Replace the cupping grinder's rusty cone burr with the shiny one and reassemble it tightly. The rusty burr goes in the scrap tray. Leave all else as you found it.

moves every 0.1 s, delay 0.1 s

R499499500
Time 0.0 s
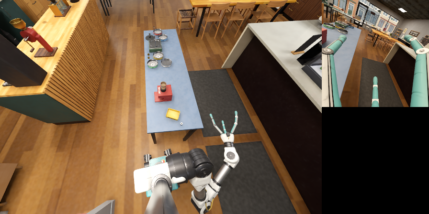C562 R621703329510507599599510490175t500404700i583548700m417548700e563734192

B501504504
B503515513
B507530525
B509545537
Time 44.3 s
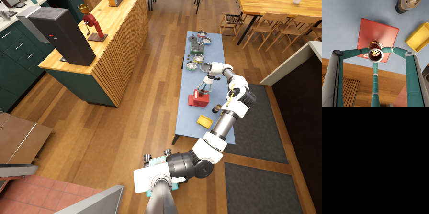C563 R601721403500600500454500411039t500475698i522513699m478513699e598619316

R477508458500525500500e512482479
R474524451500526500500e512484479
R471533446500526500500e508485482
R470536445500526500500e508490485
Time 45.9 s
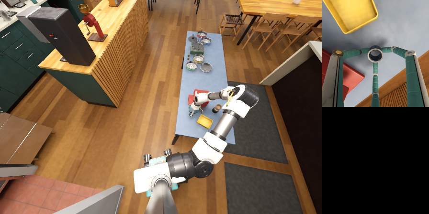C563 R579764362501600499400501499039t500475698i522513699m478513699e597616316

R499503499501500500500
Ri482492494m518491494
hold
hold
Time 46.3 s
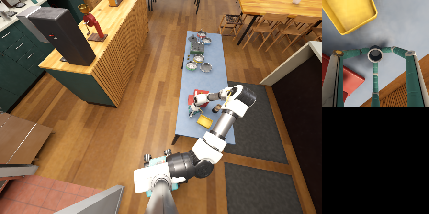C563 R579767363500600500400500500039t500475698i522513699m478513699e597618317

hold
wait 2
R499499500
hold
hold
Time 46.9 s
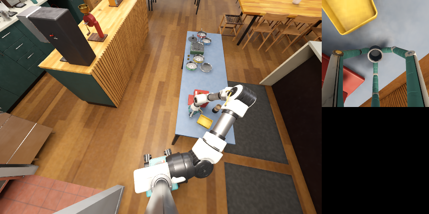C563 R579767363500600500400500500039t500475698i522513699m478513699e597618317

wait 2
R500499499500501500500t500506499i490495498m510495498
Rt500501500i499500500m501500500
Rt500499500i501500500m499500500
R499498498500501500500t500499500i501501500m499501500
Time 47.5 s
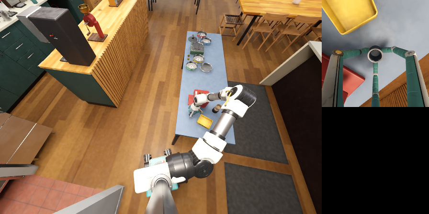C563 R579767363500600500400500501040t500474699i523514699m477514699e597618318

R499493498500504500500t500498500i501501500m499501500
R499485498500508500500t500497500i502501500m498501500
R499468499500514500500t500492500i507504500m493504500e510486484
R499453499500519500500t500492500i507504500e517481475
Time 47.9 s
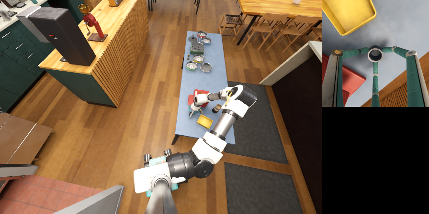C563 R579766363500600500400500504045t500471699i525515699m475515699e597617317

R500443502501522500500e518476470
R502440504500523500500m498501500e518478469
R505443509500523499500i501500500e511481475
R508447516499523499500t500499500m499500500e507486481
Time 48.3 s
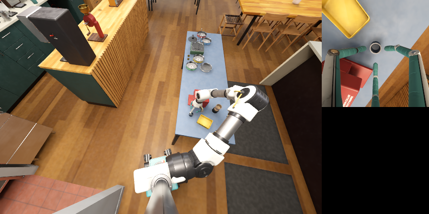C563 R579750364500600501404500527060t500464699i531519699m469519699e601609308

R512454523500523500500e507495489
R515460530500523500500e506502496
R520467538500523500500
R524473544500523500500
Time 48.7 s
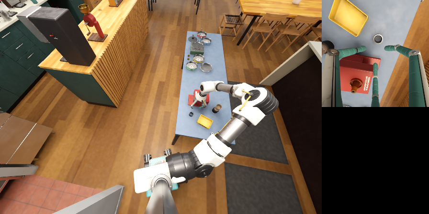C563 R583734371500600500414500551061t500463699i532518699m468519699e604605303

R526477550500523500500
R528479553500524500500
R528480554500524499500
R528482553501523499500
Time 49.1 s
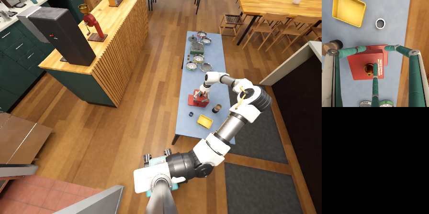C563 R592726386500600500430500572061t500463699i532518699m468519699e601608308

R523489544501521499500
R517497533501518500500
R510505518501514500500
R505509508501510499500
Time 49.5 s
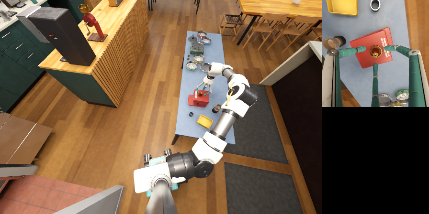C563 R600722402500600499450501587061t500463699i532518699m468519699e595615317

R501507501501506499500
hold
hold
hold
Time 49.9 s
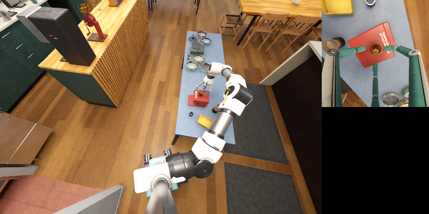C563 R601725404500600500458500591061t500463699i532518699m468519699e594618319

R499511499500506500500t500502500i498499500m502499500
R499522499500511500500t500507500i493496500m507496500
R499522498500511500500t500511500i490494500m510494500
Rt500511500i491495500m509494500
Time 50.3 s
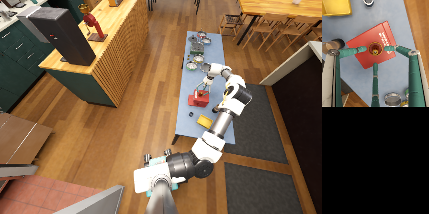C563 R601728405500600500463500593056t500466699i529517699m470517699e594619321

R499503498t500503500i496498499m505497499
Ri499500500m501499500
Rt500501500i498499500m502499500
Rt500507499i492495498m508495498
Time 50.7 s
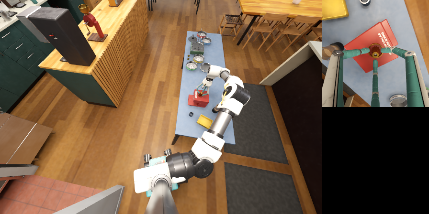C563 R601731404500600500469500595037t500474699i521513699m479512699e593621321

Rt500499500i501500500m500500501
Rt500504499i494496499m507496498
Rt500502501i499500502m501500501
Rt500509501i493496501m503498501
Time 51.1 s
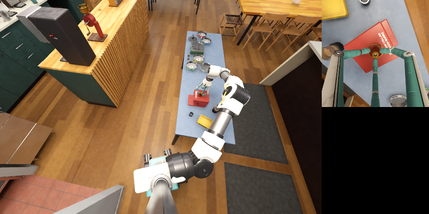C563 R601731404500600500469500595030t500476698i518510698m483510699e593621321

Rt500508501i498499501m501499501
Rt500504500i496498500m504498500
Rt500502499i496498499m504498499
Rt500508497i488493496m511494496
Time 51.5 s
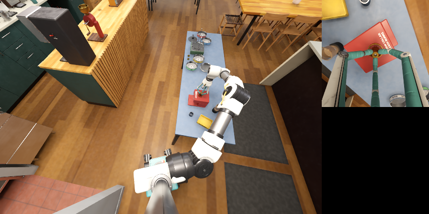C563 R601731404500600500468500595018t500485700i513508700m487507699e593621321

Rt500512496i483490493m515491494
Rt500514495i481489492m517490493
Rt500513495i483489492m516491493
hold
R499497498500499500500i483488492
R499497498500497500500
R499497498500496500500
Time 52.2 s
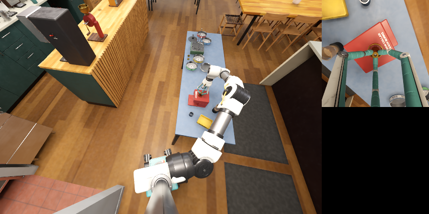C563 R601732404500600500468500595013t500487698i511507699m490506698e594621321

R499497498500490500500
R499497498500483500500
R499498498500468500500
R499497498500451500500
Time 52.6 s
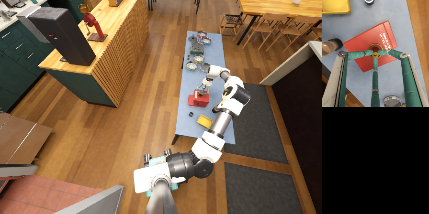C563 R601732404500600500456500590013t500487698i510507699m490506698e594621321

R499497498500437500500
R499497498500430500500i484487492
R499497498500427500500
R499497498500427500500e513517498
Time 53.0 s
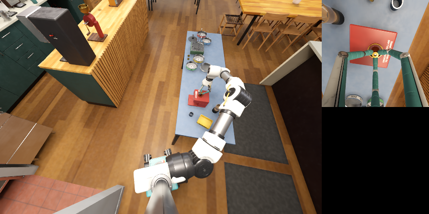C563 R601731404500600500409500542013t500487698i511507699m490506698e597623320

R500497498500426500500
R500497498500426500500
R500497498500426500500
R499497499500426500500t500514495i481485490m518488491
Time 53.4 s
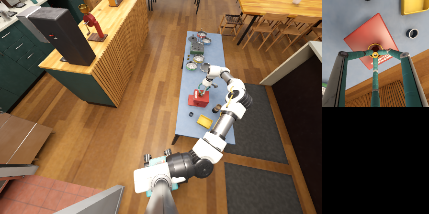C563 R601732404500600500408500461013t500487698i511507699m490506698e601627318

R499497499500427500500t500516494i479484489m521487490
R500497499500427500500t500518493i476482487m523485488
R500497499500426500500
R499497499500426500500
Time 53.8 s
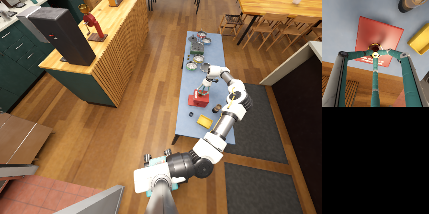C563 R601732404500600500467500406012t500487698i510507699m490506698e603629318

R499497499500426500500i477482488
R499497499500426501500
R499497499500426501500e505514500
R499497499500426500500
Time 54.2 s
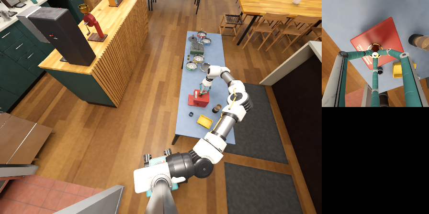C563 R601732404500600500548500412012t500487698i510507699m489506698e605631317

R499497499500426500500
R499497499500426500500e500506502
R498497499500426501500
R498497499500427501500t500519493i479482488m524487488
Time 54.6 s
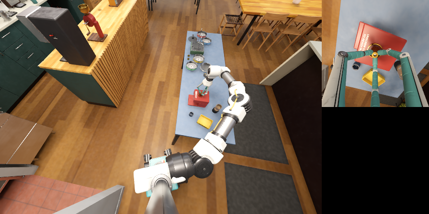C563 R601731404500600500597500476012t500487698i510507698m489505698e606634317

R498497499500427500500e497502503
R498497499500426500500
R498497499500434500500
R498497498500448500500t500517494i481484490m521488490
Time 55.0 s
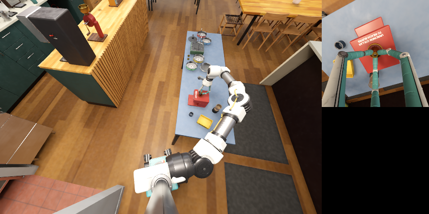C563 R601731404500600500583500555012t500487698i510506698m490506698e606633317

R498497498500466500500t500519493i478482488m523486489
Rt500516494i482484490m519489491
Rt500512496i486486493m515491493
hold
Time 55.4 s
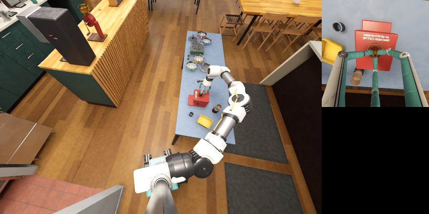C563 R601731404500600500556500583012t500486698i510506699m490506698e606634316

Rt500515495i483485491m518489492
Rt500517494i480484490m521488490
Rt500514495i484487492m517490492
R499497498500501500500t500505499i495495498m506497498
R499497498500502500500t500499500i501500500m499500500
R499497498500504500500t500498500i501500500m499501500
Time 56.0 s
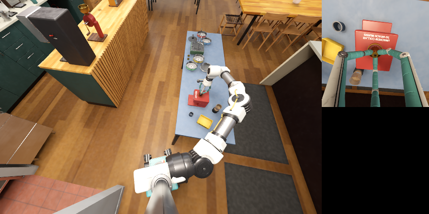C563 R601731404500600500556500583014t500486699i511506699m489506698e606634316

R498498498500508500500t500498500i501501500m499501500
R499498498500517500500t500498500i502501500m498501500
R499498498500528500500t500496500i505503500m495502500
R499498498500543500500i506503500m495503500
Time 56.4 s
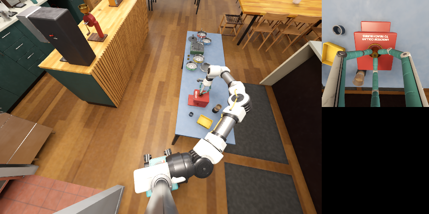C563 R601731404500600500566500575020t500483699i513508699m486508699e606634317

R499498498501556500500t500497500
R499499498501564500500t500498501m498502501
R499499498501567500500
R500499498500568500500
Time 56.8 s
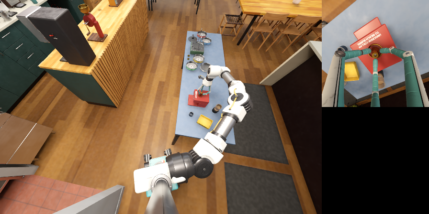C563 R601731404500600500597500524030t500479699i519511699m481511699e605632317

R499498498500569500500e496501504
R499498498500569500500
R499498498500569499500
R500498498500569499500
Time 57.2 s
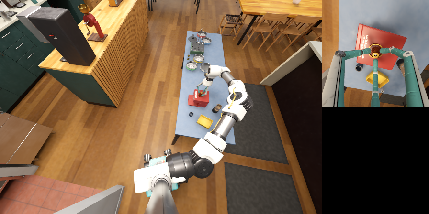C563 R601731404500600500586500449031t500478699i519511699m481511700e604630317

R499498498500569499500
R499498499501569500500
R499498498501569500500
R499499498500568500500
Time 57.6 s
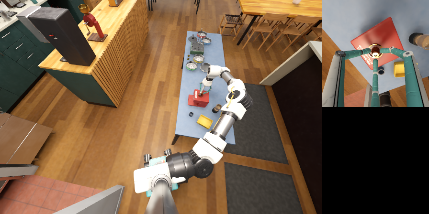C563 R601731404500600500525500403031t500478699i519511699m481511700e601627318

R499498498500568500500
R499498498500568500500
R499498498500569499500
R499498498500569499500
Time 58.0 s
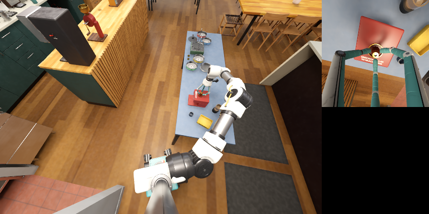C563 R601731404500600500451500413031t500478699i519511699m481511700e599625319

R499499498500569499500
R499498498500569500500e492499505
R499498498501569500500
R499498499501569500500e496503504
